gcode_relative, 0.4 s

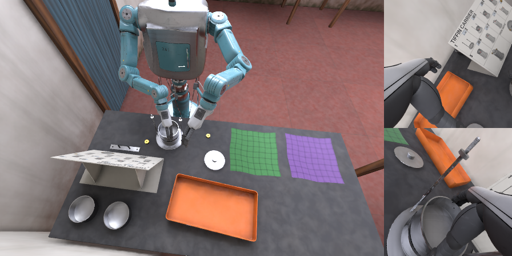R 545 30 101, 2 0 -100, 95 32 2, 96, tips 15 -18 119, 21 109 122, 4 107 125. L 653 184 301, 0 0 -100, -89 45 0, 96, tips 15 36 106, 21 -130 107, 4 -131 108. Base. Camera 1036 205 965, -51 -5 -86, -11 99 2

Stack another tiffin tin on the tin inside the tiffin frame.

T1 G91 G1 X0.1 Y0.0 Z-8.7
